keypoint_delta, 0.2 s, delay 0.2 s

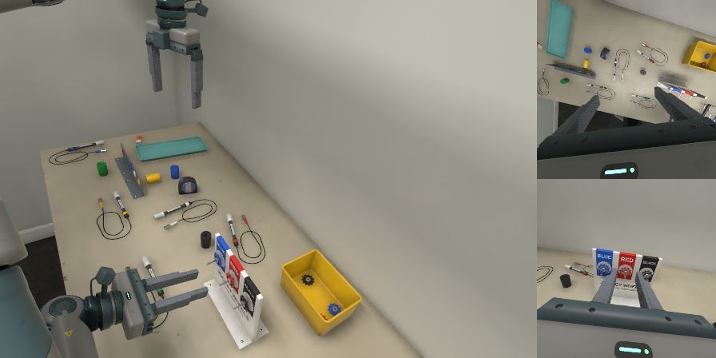R -90 636 423, 81 25 54, 55 0 -83, 42. L -202 340 780, 0 100 0, 84 0 -54, 128. Base. Camera 830, 7 60 80, 99 -12 0

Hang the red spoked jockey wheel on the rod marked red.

R496456498463533535519532451 L500500500 B500500500
